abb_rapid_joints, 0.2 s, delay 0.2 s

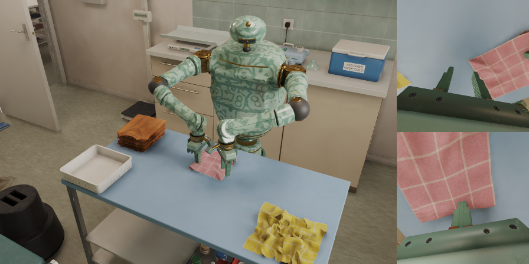R joints 92 22 -106 98 -124 86 -36, 452 -68 14, 0 0 -100, 100 0 0, 0. L joints 99 25 -105 87 -114 89 -9, 526 113 74, 0 -1 -100, -70 -72 1, 44. Torso joints 301. Base. Camera 1613 611 1001, -74 -43 -52, -49 87 -2
T_ROB_R: MoveAbsJ [91.8,21.7,-106.4,98.1,-124.2,85.6,-35.8], vmax, fine, tool0;
T_ROB_R: g_MoveTo 0.0;
T_ROB_L: MoveAbsJ [99.4,24.7,-105.1,86.9,-114.5,89.4,-8.8], vmax, fine, tool0;
T_ROB_L: g_MoveTo 43.7;
Set_torso [300.6];
Set_base [0.0,0.0,0.0];

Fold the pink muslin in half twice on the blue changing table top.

T_ROB_R: MoveAbsJ [91.7,22.4,-106.7,99.3,-124.5,85.6,-35.4], vmax, fine, tool0;
